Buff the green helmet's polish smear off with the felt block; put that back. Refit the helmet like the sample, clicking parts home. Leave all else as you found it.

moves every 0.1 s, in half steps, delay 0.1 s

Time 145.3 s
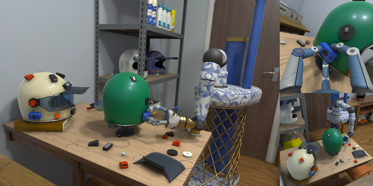C512 R515576476401489497498491600033t500477644i524509646m477510646e590504492

R511502495i503507501m496506501
R516502492t500499500m498503500
R518502491i500501500m500501500
R511502495m500499500
R504500498i499499500
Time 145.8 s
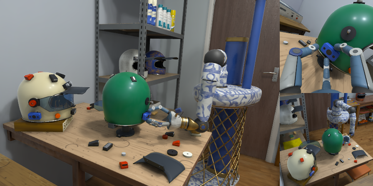C512 R518577474401489499500491600047t500469647i527516647m473516646e592505491

hold
hold
R508502494501500493500t500499500i501500500m500501500
R515508484499502485500
R526512472499502470500
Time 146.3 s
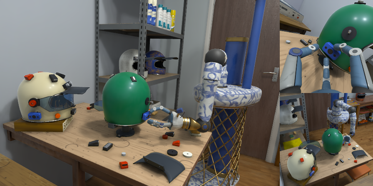C512 R520577473400493499499490600047t500469647i527516647m473516646e592504491

R537516462497504457500
R545516459496506449500
R544516457495506447500
R543512460494508445500
R542510462494510445500
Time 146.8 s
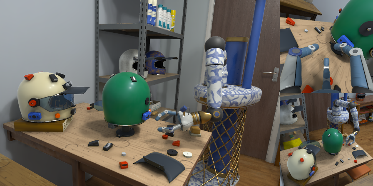C512 R530583463406533502501494600048t500468647i528516647m473516646e591489494

R540508463492510446500
R538508464491510444500
R538508469489510445500
R537508471489512445500
R535508472490512447500
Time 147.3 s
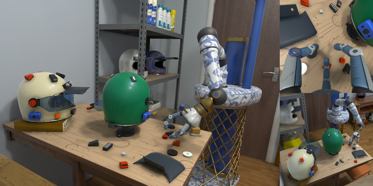C512 R542586453434575505508500600048t500468647i528516647m473516646e583478501

R535510472490512447500
R537512476489512445500
R535514477489514445500
R534516479490512447500
R533516480491510453500
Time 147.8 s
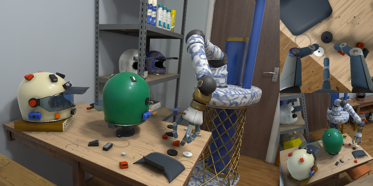C512 R553589445476597502520503598048t500468647i528516647m473516646e571481510

R524514486494508465500
R516510492498506477500
R508506498498504487500
hold
hold
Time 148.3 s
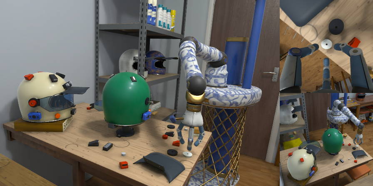C512 R559592442500600499526501597048t500468647i528516647m473516646e564489514

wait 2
R498508501
R498518501500498500500
R496530500
R496540500
R496538500
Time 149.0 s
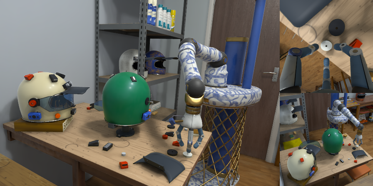C512 R558595443500600499525501597048t500468647i528516647m473516646e564492513

R498528501
R500516500
hold
R500504500
R500502500
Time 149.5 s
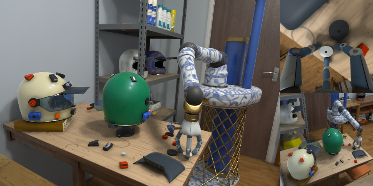C512 R558602443500600499525501597048t500468647i528516646m473516646e564497512

hold
Rm499500500
Rt500503500i498499500m502498500
Rt500508500i493496500m507496500
Rt500502499i497498499m502498499
Rt500508497i489494496m510494496
R501502502t500514495i483490493m517490493
Rt500516495i482490492m518489492
